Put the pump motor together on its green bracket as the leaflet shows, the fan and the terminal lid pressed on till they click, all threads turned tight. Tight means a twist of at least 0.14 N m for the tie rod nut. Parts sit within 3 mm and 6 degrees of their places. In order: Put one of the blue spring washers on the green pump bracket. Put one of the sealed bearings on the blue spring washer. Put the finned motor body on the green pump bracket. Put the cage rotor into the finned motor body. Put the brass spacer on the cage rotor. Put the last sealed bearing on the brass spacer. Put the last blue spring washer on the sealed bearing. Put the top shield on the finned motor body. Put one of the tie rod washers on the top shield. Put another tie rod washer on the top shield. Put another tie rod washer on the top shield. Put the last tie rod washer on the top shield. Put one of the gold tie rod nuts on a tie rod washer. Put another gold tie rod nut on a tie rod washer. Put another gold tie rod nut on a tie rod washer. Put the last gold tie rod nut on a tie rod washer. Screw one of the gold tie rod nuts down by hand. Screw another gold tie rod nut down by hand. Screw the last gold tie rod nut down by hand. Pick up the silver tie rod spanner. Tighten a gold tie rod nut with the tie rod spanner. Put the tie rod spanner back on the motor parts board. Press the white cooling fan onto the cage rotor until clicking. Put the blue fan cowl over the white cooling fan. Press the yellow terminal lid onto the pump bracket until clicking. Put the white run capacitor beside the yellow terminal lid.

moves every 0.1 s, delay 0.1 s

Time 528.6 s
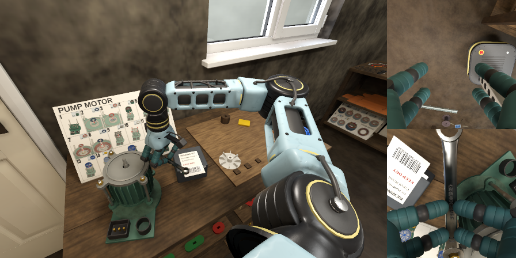C538 R476601340500600500442500418004t519490609i519509609m481510609r481490609e553548341 L387583192500600500565500576056t519536631i519464631m481463631r481536631e418562131 E451537

R510499496
R509498496
R507495497
R505491498
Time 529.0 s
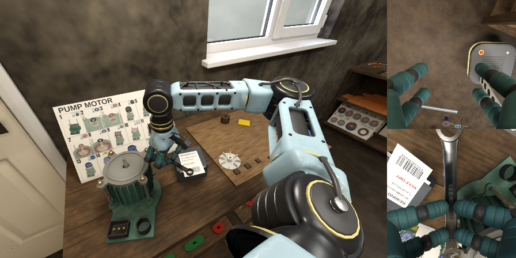C538 R479600339500600500443500418004t519490609i519509609m481510609r481490609e555549341 L387583192500600500565500576056t519536631i519464631m481463631r481536631e417562131 E451537

R504487499
R502486499
R502488499
hold
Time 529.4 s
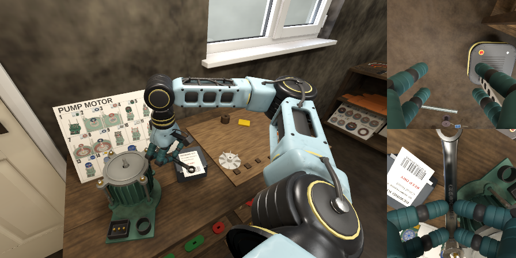C538 R480597339500600500442500418004t519490609i519509609m481510609r481490609e556548340 L387583192500600500565500576056t519536631i519464631m481463631r481536631e417562131 E451537

hold
hold
hold
E502500
E518504
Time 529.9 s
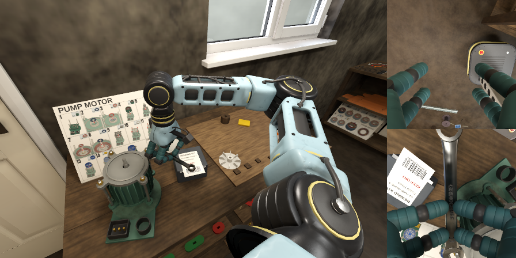C538 R480596339500600500442500418004t519490609i519509609m481510609r481490609e556548340 L387583192500600500565500576056t519536631i519464631m481463631r481536631e417562131 E451537

E548512
E582522
E609529
E621532
